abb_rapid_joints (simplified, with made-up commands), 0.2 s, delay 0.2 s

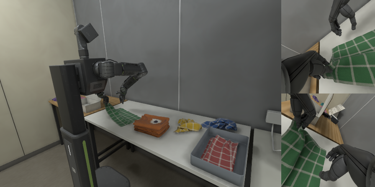R joints 87 9 -124 94 48 -27 54, 449 97 115, 0 -1 -100, 47 88 -1, 41, tips 13 13 104, 18 66 105, 3 66 105, -10 66 102, -23 68 92. L joints 89 47 -147 138 9 -79 133, 337 210 107, -1 0 -100, -97 -23 0, 0, tips 14 -42 104, 17 -48 107, 3 -37 105, -11 -38 102, -23 -40 91. Torso joints 812. Base. Camera -468 -900 547, 75 61 -25, 61 -79 -6
T_ROB_R: MoveAbsJ [86.7,8.8,-123.8,93.9,47.9,-26.9,54.0], v10, fine, tool0;
T_ROB_R: g_MoveTo 40.9;
T_ROB_R: Set_thumb [12.9,12.7,104.4];
T_ROB_R: Set_index [17.9,66.5,105.5];
T_ROB_R: Set_middle [3.2,66.0,105.1];
T_ROB_R: Set_ring [-10.3,66.4,102.5];
T_ROB_R: Set_little [-23.1,68.4,91.7];
T_ROB_L: MoveAbsJ [89.4,46.6,-147.2,138.4,8.7,-79.5,133.3], v10, fine, tool0;
T_ROB_L: g_MoveTo 0.0;
T_ROB_L: Set_thumb [13.9,-41.6,104.0];
T_ROB_L: Set_index [17.4,-48.0,106.9];
T_ROB_L: Set_middle [2.8,-37.3,105.0];
T_ROB_L: Set_ring [-10.5,-38.0,102.2];
T_ROB_L: Set_little [-22.8,-39.7,91.4];
Set_torso [812.2];
Set_base [0.0,0.0,0.0];

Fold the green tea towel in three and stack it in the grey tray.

T_ROB_R: MoveAbsJ [79.0,-2.3,-122.6,70.6,76.6,-20.0,17.2], v500, fine, tool0;
T_ROB_R: g_MoveTo 41.0;
T_ROB_R: Set_thumb [12.7,12.6,103.9];
T_ROB_R: Set_middle [3.2,66.7,105.5];
T_ROB_R: Set_ring [-11.1,65.9,102.7];
T_ROB_R: Set_little [-23.2,68.7,91.9];
T_ROB_L: MoveAbsJ [89.2,46.8,-147.0,138.4,8.5,-79.4,133.1], v10, fine, tool0;
T_ROB_L: Set_thumb [17.4,-70.2,87.9];
T_ROB_L: Set_index [16.3,-26.8,97.7];
T_ROB_L: Set_middle [4.8,-29.5,100.5];
T_ROB_L: Set_ring [-10.5,-38.5,102.1];
T_ROB_L: Set_little [-22.7,-40.4,92.2];
Set_base [0.0,-0.1,0.0];
